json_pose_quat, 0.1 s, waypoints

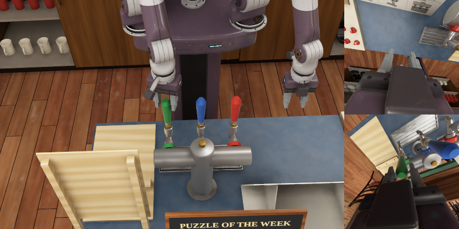R 385 -100 368, -1 -1 -100, 28 96 -1, 42. L 353 316 317, -1 0 -100, -1 -100 0, 44. Base. Camera 1235 -33 1326, -64 -4 -76, 0 100 -5
{"right": {"position": [0.385, -0.100, 0.368], "rotation": [0.005, -0.141, -0.990, 0.004], "gripper": 0.042}, "left": {"position": [0.353, 0.316, 0.317], "rotation": [0.001, -1.000, 0.006, 0.003], "gripper": 0.044}, "base": [0.000, 0.000, 0.000]}

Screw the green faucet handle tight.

{"right": {"position": [0.385, -0.100, 0.369], "rotation": [0.004, -0.058, -0.998, 0.004]}, "left": {"position": [0.352, 0.315, 0.317], "rotation": [0.004, -1.000, 0.007, 0.001]}, "base": [0.000, 0.000, 0.001]}
